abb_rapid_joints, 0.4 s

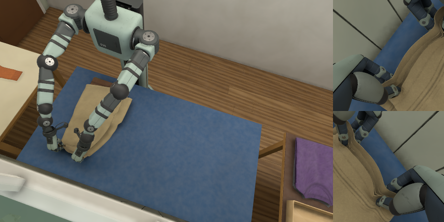R joints 85 3 45 37 20 -16 -44, 680 -69 30, -10 12 -99, 95 30 -6, 0, tips 12 31 104, 18 43 106, 3 43 106, -11 39 102. L joints 86 -1 40 38 20 -11 -32, 684 50 28, -5 -13 -99, -98 18 3, 0, tips 13 -31 104, 18 -44 106, 5 -44 106, -11 -41 103. Torso joints 771. Base. Camera 753 515 1175, -42 -9 -91, -37 93 7
T_ROB_R: MoveAbsJ [84.9,2.9,44.8,36.7,19.8,-16.5,-44.0], vmax, fine, tool0;
T_ROB_R: g_MoveTo 0.0;
T_ROB_R: Set_thumb [12.4,31.4,104.4];
T_ROB_R: Set_index [18.1,42.9,105.7];
T_ROB_R: Set_middle [3.3,42.9,106.4];
T_ROB_R: Set_ring [-10.8,38.5,101.9];
T_ROB_L: MoveAbsJ [85.8,-1.2,39.6,38.0,19.7,-10.7,-31.8], vmax, fine, tool0;
T_ROB_L: g_MoveTo 0.1;
T_ROB_L: Set_thumb [12.8,-31.1,104.5];
T_ROB_L: Set_index [18.1,-43.8,105.9];
T_ROB_L: Set_middle [4.6,-43.9,106.1];
T_ROB_L: Set_ring [-11.1,-41.3,102.5];
Set_torso [770.7];
Set_base [0.0,0.0,0.0];

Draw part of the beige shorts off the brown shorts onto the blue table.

T_ROB_R: MoveAbsJ [84.9,2.9,44.8,36.8,19.8,-16.4,-44.0], vmax, fine, tool0;
T_ROB_R: Set_thumb [18.5,70.9,79.6];
T_ROB_R: Set_index [14.2,16.5,89.9];
T_ROB_R: Set_middle [4.1,29.3,97.7];
T_ROB_R: Set_ring [-10.7,38.2,101.7];
T_ROB_L: MoveAbsJ [85.6,-0.7,39.3,39.2,17.8,-6.2,-32.1], vmax, fine, tool0;
T_ROB_L: g_MoveTo 55.7;
T_ROB_L: Set_thumb [12.9,-5.2,104.4];
T_ROB_L: Set_index [17.9,-72.4,104.9];
T_ROB_L: Set_middle [3.7,-71.5,105.0];
T_ROB_L: Set_ring [-10.6,-70.5,102.9];
Set_base [0.2,0.0,0.0];
